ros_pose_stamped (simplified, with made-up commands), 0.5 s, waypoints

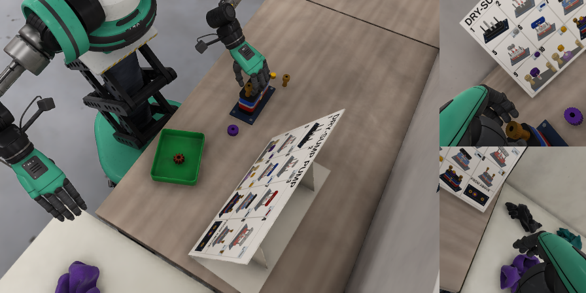R 462 -480 207, 0 0 -100, 100 0 0, 96, tips 15 -12 123, 21 106 124, 4 106 125, -13 107 122, -28 104 102. L 534 93 132, 9 2 -100, -100 0 -9, 34, tips 15 -22 124, 21 -71 126, 4 -71 125, -12 -71 122, -27 -74 109. Base. Camera 953 -508 997, -34 39 -86, 74 67 1
right_pose: {position: {x: 0.4617, y: -0.4797, z: 0.2072}, orientation: {x: -0.707, y: -0.707, z: 0.001, w: 0.001}}
right_gripper: {position: 0.0960}
right_thumb: {thumb_x: 0.0150, thumb_y: -0.0121, thumb_z: 0.1231}
right_index: {index_x: 0.0211, index_y: 0.1057, index_z: 0.1242}
right_middle: {middle_x: 0.0040, middle_y: 0.1063, middle_z: 0.1253}
right_ring: {ring_x: -0.0125, ring_y: 0.1067, ring_z: 0.1216}
right_little: {little_x: -0.0281, little_y: 0.1044, little_z: 0.1022}
left_pose: {position: {x: 0.5342, y: 0.0925, z: 0.1316}, orientation: {x: -0.706, y: 0.706, z: -0.024, w: 0.041}}
left_gripper: {position: 0.0338}
left_thumb: {thumb_x: 0.0150, thumb_y: -0.0223, thumb_z: 0.1245}
left_index: {index_x: 0.0212, index_y: -0.0709, index_z: 0.1256}
left_middle: {middle_x: 0.0035, middle_y: -0.0712, middle_z: 0.1255}
left_ring: {ring_x: -0.0121, ring_y: -0.0714, ring_z: 0.1217}
left_little: {little_x: -0.0273, little_y: -0.0736, little_z: 0.1095}
base: {forward: 0.0000, left: 0.0000, turn_left: 0.000}

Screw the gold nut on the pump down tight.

right_pose: {position: {x: 0.4617, y: -0.4797, z: 0.2075}, orientation: {x: -0.707, y: -0.707, z: 0.000, w: 0.000}}
right_thumb: {thumb_x: 0.0149, thumb_y: -0.0120, thumb_z: 0.1231}
left_pose: {position: {x: 0.5308, y: 0.1032, z: 0.1344}, orientation: {x: -0.779, y: 0.627, z: -0.008, w: 0.014}}
left_thumb: {thumb_x: 0.0150, thumb_y: -0.0217, thumb_z: 0.1245}
left_index: {index_x: 0.0211, index_y: -0.0705, index_z: 0.1256}
left_middle: {middle_x: 0.0036, middle_y: -0.0718, middle_z: 0.1254}
left_ring: {ring_x: -0.0121, ring_y: -0.0715, ring_z: 0.1217}
left_little: {little_x: -0.0272, little_y: -0.0738, little_z: 0.1095}
